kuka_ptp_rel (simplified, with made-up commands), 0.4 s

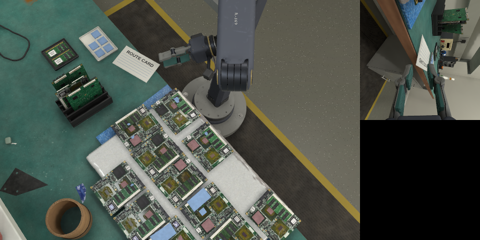R joints -47 101 12 135 75 -96 141, 309 -15 19, 81 -48 -34, 29 -17 94, 30. Camera 663 422 925, -27 -26 -93, -77 64 4

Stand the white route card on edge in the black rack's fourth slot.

PTP_REL {A1 0.61, A2 0.03, A3 -1.49, A4 -0.11, A5 -1.40, A6 0.59, A7 -0.04}
